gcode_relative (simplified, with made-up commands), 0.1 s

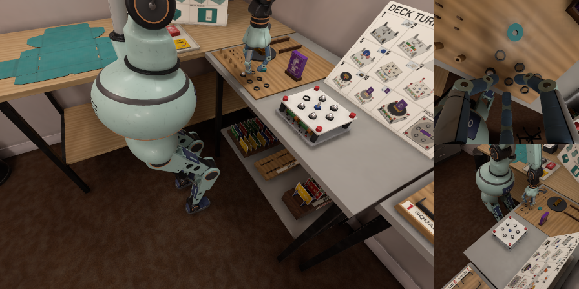R 298 -45 858, 0 -1 -100, 2 -100 1, 33, tips 0 -24 146, 21 12 146, -21 13 146. Base. Camera -160 -632 1278, 30 56 -77, 89 -45 2

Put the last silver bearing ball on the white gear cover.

G91 G1 X-4.4 Y9.6 Z-4.6 A0.0 B0.0 C0.0 S33.0
